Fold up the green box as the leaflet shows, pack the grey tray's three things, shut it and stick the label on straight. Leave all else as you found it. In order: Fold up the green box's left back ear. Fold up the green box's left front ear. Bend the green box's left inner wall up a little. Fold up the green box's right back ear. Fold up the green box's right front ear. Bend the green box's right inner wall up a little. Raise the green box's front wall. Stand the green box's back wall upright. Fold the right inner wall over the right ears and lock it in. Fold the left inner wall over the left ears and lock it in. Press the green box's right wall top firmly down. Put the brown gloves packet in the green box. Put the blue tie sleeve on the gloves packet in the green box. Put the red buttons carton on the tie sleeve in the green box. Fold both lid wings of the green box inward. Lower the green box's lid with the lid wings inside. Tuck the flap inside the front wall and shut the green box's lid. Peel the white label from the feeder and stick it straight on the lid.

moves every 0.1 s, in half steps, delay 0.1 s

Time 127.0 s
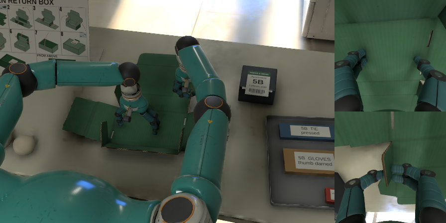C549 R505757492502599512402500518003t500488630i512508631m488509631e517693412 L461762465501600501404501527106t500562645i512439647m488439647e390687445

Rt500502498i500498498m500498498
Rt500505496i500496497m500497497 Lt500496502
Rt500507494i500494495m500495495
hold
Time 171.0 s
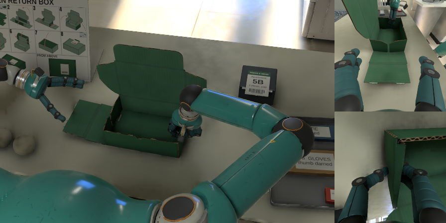C549 R497758451486596525404480522003t500490643i512510645m488510644e560686386 L408738474588542478474505404126t500575646i512425646m488426647e327702419

L516488495535528511500t500488500i500513500m500512500
L525482496549540514500i500512500m500512500
L528480495553542516500t500491499i500511499m500511499
L527480492555544517500t500493500i500512500m500511500
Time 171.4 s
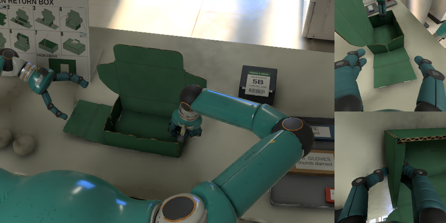C549 R497758451486596525404480522003t500490643i512510645m488510644e560686386 L412735473579556473452528417108t500563646i512439647m488439647e330700422

L525480491555544517500t500494500i500512500m500511500
Rt500516493 L528480491556544518500t500494500i500513500m500512500
L534478489561548518500t500493500i500511500m500512500e515466518
L538478489564552520500t500493500i500505500m500505500
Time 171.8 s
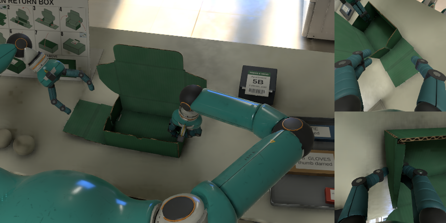C549 R497758451486596525404481522003t500490643i512510645m488510644e560686386 L418731470561576478424548455086t500556646i512453647m488452647e334695426

L540480490562548521500t500492500i500504500m500505500
L544484491554542519500t500491500
L547488490546538517500t500501500
L549492491536530513500t500492499i500510499m500510499
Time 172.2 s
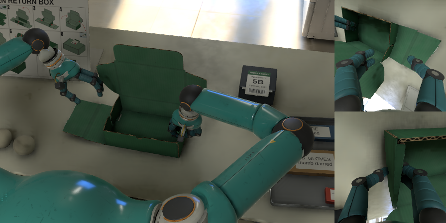C549 R497758451486596525404481522003t500490643i512510645m488510644e560686386 L427727469543590498410543507071t500546646i512458646m488458647e339689431

Rt500516494m500476485 L552498493528522511500t500497500i500501500m500501500
L558502496522516510500
L561506498514508508500t500499500
L574512498507502508500
